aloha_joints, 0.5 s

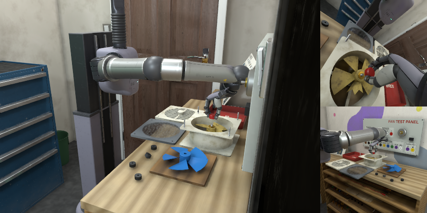R joints 99 19 72 44 -43 -107 -123, 532 -96 110, 0 0 -100, -87 49 0, 21, tips 13 22 104, 21 55 106, 5 56 105, -9 36 47. Torso joints 697. Base. Camera 717 -1015 463, -39 86 -33, 91 41 0
[1.722, 0.324, 1.255, 0.766, -0.755, -1.875, -2.153, 0.26, 0.013, 0.022, 0.104, 0.021, 0.055, 0.106, 0.005, 0.056, 0.105, -0.009, 0.036, 0.047, 0.697, 0.000, 0.000, 0.000]

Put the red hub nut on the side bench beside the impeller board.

[1.812, 0.617, 1.289, 1.001, -0.696, -1.674, -1.720, 0.07, 0.014, 0.035, 0.101, 0.019, 0.047, 0.103, 0.005, 0.050, 0.103, -0.009, 0.035, 0.048, 0.697, 0.000, 0.000, 0.000]
